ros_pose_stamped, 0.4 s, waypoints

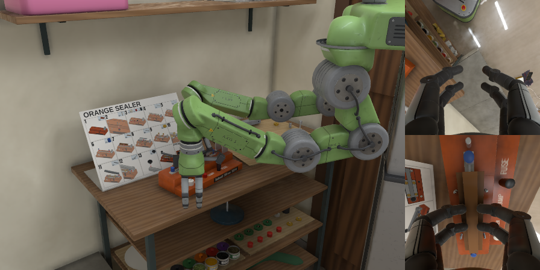R 574 -1 82, -1 -1 -100, -93 38 0, 16, tips 18 -17 130, 18 15 130, -18 15 130, -18 -16 130. L 423 361 143, 0 0 -100, -43 90 0, 35, tips 18 25 147, 18 -25 147, -18 -25 147, -18 25 147. Base. Camera 31 1192 716, 37 -85 -38, -92 -39 -1
right_pose: {position: {x: 0.5739, y: -0.0010, z: 0.0818}, orientation: {x: 0.557, y: -0.830, z: 0.001, w: 0.004}}
right_gripper: {position: 0.0155}
right_thumb: {thumb_x: 0.0182, thumb_y: -0.0168, thumb_z: 0.1296}
right_index: {index_x: 0.0184, index_y: 0.0147, index_z: 0.1296}
right_middle: {middle_x: -0.0184, middle_y: 0.0151, middle_z: 0.1300}
right_ring: {ring_x: -0.0184, ring_y: -0.0163, ring_z: 0.1304}
left_pose: {position: {x: 0.4233, y: 0.3610, z: 0.1434}, orientation: {x: 0.219, y: -0.976, z: -0.001, w: 0.000}}
left_gripper: {position: 0.0346}
left_thumb: {thumb_x: 0.0184, thumb_y: 0.0254, thumb_z: 0.1466}
left_index: {index_x: 0.0184, index_y: -0.0252, index_z: 0.1468}
left_middle: {middle_x: -0.0184, middle_y: -0.0252, middle_z: 0.1468}
left_ring: {ring_x: -0.0184, ring_y: 0.0253, ring_z: 0.1468}
base: {forward: 0.0000, left: 0.0000, turn_left: 0.000}

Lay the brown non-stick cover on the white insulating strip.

right_pose: {position: {x: 0.5746, y: -0.0030, z: 0.0807}, orientation: {x: 0.553, y: -0.833, z: 0.002, w: 0.001}}
right_gripper: {position: 0.0011}
right_thumb: {thumb_x: 0.0183, thumb_y: -0.0112, thumb_z: 0.1266}
right_index: {index_x: 0.0184, index_y: 0.0047, index_z: 0.1256}
right_middle: {middle_x: -0.0184, middle_y: 0.0042, middle_z: 0.1238}
right_ring: {ring_x: -0.0184, ring_y: -0.0038, ring_z: 0.1241}
left_pose: {position: {x: 0.4228, y: 0.3597, z: 0.1439}, orientation: {x: 0.219, y: -0.976, z: 0.002, w: 0.002}}
left_gripper: {position: 0.0359}
left_thumb: {thumb_x: 0.0184, thumb_y: 0.0260, thumb_z: 0.1467}
left_index: {index_x: 0.0184, index_y: -0.0254, index_z: 0.1470}
left_middle: {middle_x: -0.0184, middle_y: -0.0254, middle_z: 0.1470}
left_ring: {ring_x: -0.0184, ring_y: 0.0255, ring_z: 0.1470}
base: {forward: 0.0001, left: 0.0001, turn_left: 0.000}
